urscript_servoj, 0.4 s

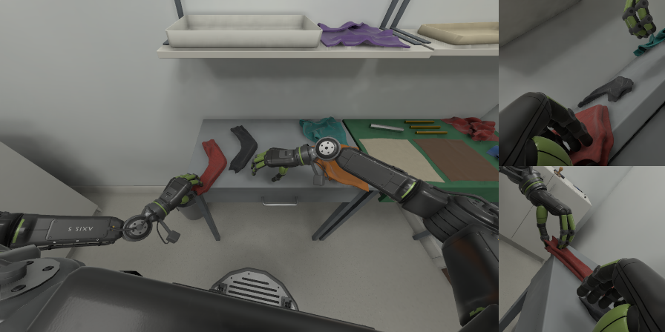R joints 64 34 -76 92 112 -45 -54, 457 23 831, 0 37 -93, 0 93 37, 62, tips 15 8 124, 21 85 126, 4 85 125, -13 86 121, -28 88 109. L joints 42 81 -100 125 -70 -47 132, 393 262 776, 63 -21 -75, -71 24 -66, 19, tips 15 -30 124, 21 -63 126, 4 -65 125, -13 -64 122, -28 -65 110. Torso joints 341. Base. Head 10 50. Camera 97 15 1305, 63 11 -77, 17 -98 0
servoj([1.1205, 0.5871, -1.3304, 1.6035, 1.9526, -0.7774, -0.9338]) # right
rq_move(91) # right
set_thumb([0.015, 0.008, 0.124]) # right
set_index([0.021, 0.085, 0.126]) # right
set_middle([0.004, 0.085, 0.125]) # right
set_ring([-0.013, 0.086, 0.121]) # right
set_little([-0.028, 0.088, 0.109]) # right
servoj([0.7395, 1.4181, -1.7426, 2.1854, -1.2192, -0.8128, 2.3049]) # left
rq_move(203) # left
set_thumb([0.015, -0.030, 0.124]) # left
set_index([0.021, -0.063, 0.126]) # left
set_middle([0.004, -0.065, 0.125]) # left
set_ring([-0.013, -0.064, 0.122]) # left
set_little([-0.028, -0.065, 0.110]) # left
set_torso([0.341])
set_base([0.000, 0.000, 0.0000])
set_head([0.1754, 0.8715])

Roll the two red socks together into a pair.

set_index([0.021, 0.084, 0.126]) # right
set_middle([0.004, 0.084, 0.125]) # right
set_ring([-0.013, 0.085, 0.121]) # right
servoj([0.7824, 1.4393, -1.7183, 2.2274, -1.0525, -0.7277, 2.1843]) # left
rq_move(234) # left
set_thumb([0.015, -0.036, 0.124]) # left
set_index([0.021, -0.057, 0.126]) # left
set_middle([0.004, -0.058, 0.125]) # left
set_ring([-0.013, -0.058, 0.122]) # left
set_little([-0.028, -0.060, 0.110]) # left
set_base([0.000, 0.000, 0.0001])
